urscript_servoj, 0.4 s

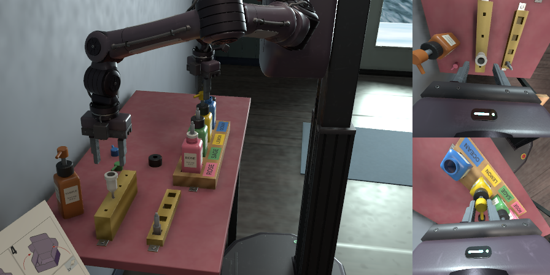R joints 109 18 -109 126 -69 7 151, 314 -30 198, 1 0 -100, -71 70 -1, 26. L joints 115 54 -132 83 -70 17 21, 519 401 187, 0 0 -100, -99 10 0, 55. Torso joints 770. Base. Camera 226 1405 762, 5 -89 -45, -100 -6 1
servoj([1.9005, 0.3107, -1.8952, 2.2033, -1.2127, 0.1191, 2.6410]) # right
rq_move(195) # right
servoj([2.0011, 0.9434, -2.3099, 1.4512, -1.2133, 0.2912, 0.3668]) # left
rq_move(128) # left
set_torso([0.770])
set_base([0.000, 0.000, 0.0000])

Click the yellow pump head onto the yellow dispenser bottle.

servoj([1.9004, 0.3174, -1.8946, 2.2099, -1.2097, 0.1244, 2.6412]) # right
rq_move(153) # right
servoj([1.8816, 0.9622, -2.2295, 1.4330, -1.1904, 0.2281, 0.3550]) # left
set_torso([0.769])
